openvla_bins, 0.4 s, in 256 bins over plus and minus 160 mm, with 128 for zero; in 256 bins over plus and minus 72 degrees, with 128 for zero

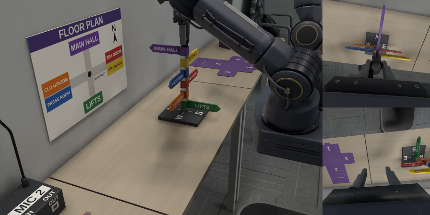R 268 -365 1421, 4 90 44, -43 41 -80, 52. L 87 -251 1216, 4 90 44, 38 -42 82, 33. Base. Camera 1381, -4 -90 -44

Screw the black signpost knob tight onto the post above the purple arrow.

128 128 128 128 128 128 121 128 128 128 130 186 156 0 128 128 128
